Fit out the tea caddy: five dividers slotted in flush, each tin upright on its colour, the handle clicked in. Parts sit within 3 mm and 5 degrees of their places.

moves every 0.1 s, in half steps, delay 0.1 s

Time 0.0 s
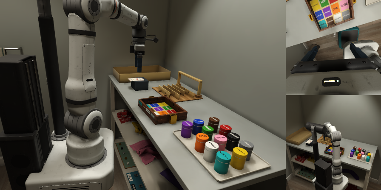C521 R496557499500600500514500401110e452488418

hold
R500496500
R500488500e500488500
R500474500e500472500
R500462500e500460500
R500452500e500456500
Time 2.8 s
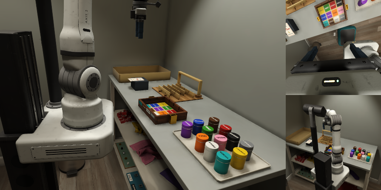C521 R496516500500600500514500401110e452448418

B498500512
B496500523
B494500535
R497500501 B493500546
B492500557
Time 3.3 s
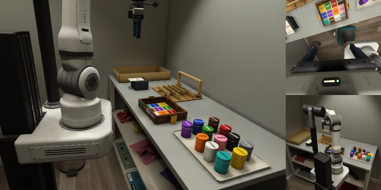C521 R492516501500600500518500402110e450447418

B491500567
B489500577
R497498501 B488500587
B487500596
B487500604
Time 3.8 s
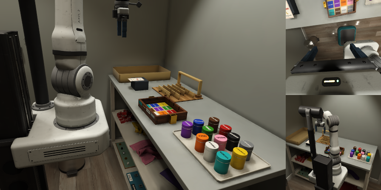C521 R471516508500600500533500406110e443448419

B485499611
R497498498500498500500 B484499617
B485500621
B484499625
B482496627
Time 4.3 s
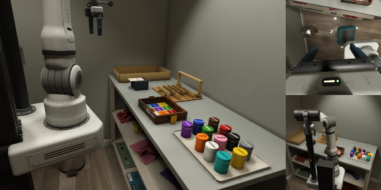C521 R435515512500600500558500418110e432447420

R500498493 B482497628
B485500623
B483497619
B481493609
B484497604
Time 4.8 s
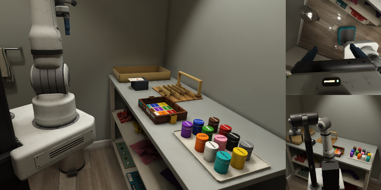C521 R391517507500600498582499442110e419448417

B487500599
R494510520 B484493584
B485493579
B489497572
R490510518 B489495567
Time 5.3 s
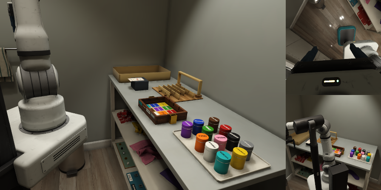C521 R359514485500600500595501468110e409447411

B488491554
R514490486 B492494544
R503498502 B496495536
R491508513498502499500 B497493527
B499492520
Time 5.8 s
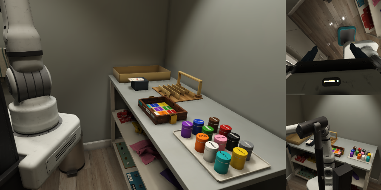C521 R339516472500600500599500485110e404447406

R507494493
B506493510
R499504509 B513493513
B521493520
B529494529
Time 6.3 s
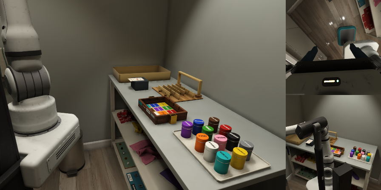C521 R337516471500600500599500487110e403448407

B537495540
R498502503 B544496552
R499500502 B549498563
B553499570
R498500499 B555501574
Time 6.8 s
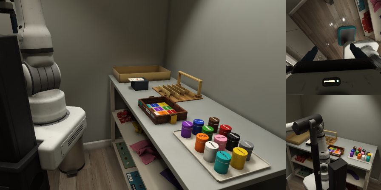C521 R337516487500600500600500490110e405447424

B556502574
B556503573
B553504568
B548505563
B542506555
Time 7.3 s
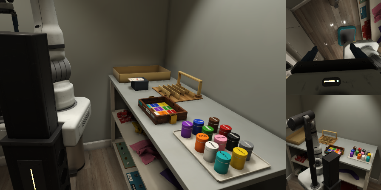C521 R326516502500600499600500505110e403447450

B536507544
B528507532
R500500500 B519508520
B510508508
R502498501
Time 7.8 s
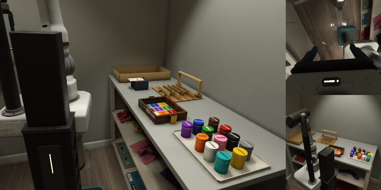C521 R317516508500600499598500518110e400448466

R500500500
hold
hold
hold
B500500498
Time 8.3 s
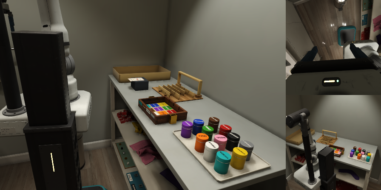C521 R317516509500600500598500518110e400448468

B501500493
B501500485
B502500474
B503500464
R502500501 B504500452
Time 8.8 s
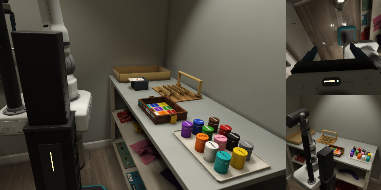C521 R318516511500600500599500516110e400448469

B505500441
R502500501 B507499430
R501500503 B508499420
B508500410
B509499402
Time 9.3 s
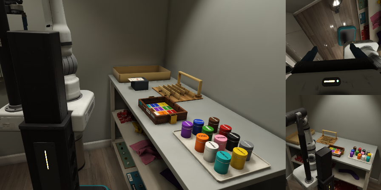C521 R329516529500600500600500501110e403447474

R502500501 B510499394
B511499389
R502500501500502500500 B511499383
B513498380
B514496376
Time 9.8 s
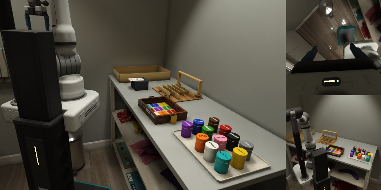C521 R349516550500600500597500477110e408447479

B512499376
B511499376
B514493384
B515493386
B511498391
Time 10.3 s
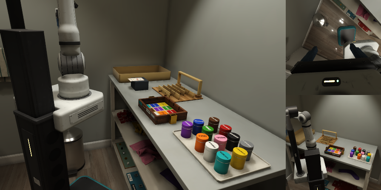C521 R385516571501600500584499446110e419448485

B511495394
B514489408
B511493414
B509494412
B510489426
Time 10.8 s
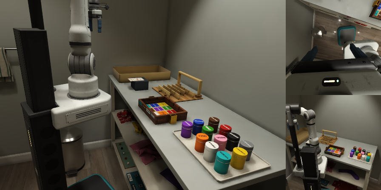C521 R426515580499600500562501422110e427447488

B508489435
B504492439
B504489444
R499500502500498500500 B504486454
B502488459
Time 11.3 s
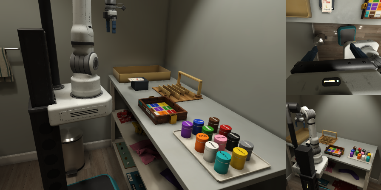C521 R453516580500600500543500410110e436448489

R492500502 B501488464
B501486473
B500486481
hold
R492500504
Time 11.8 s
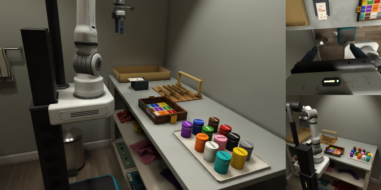C521 R463516577499600500537500407110e438447488

hold
hold
hold
hold
hold
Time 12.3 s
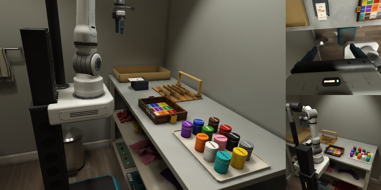C521 R463516577499600500536500407110e438448488

hold
hold
hold
R519492496500492500460 B500500500
R543486493500484500460
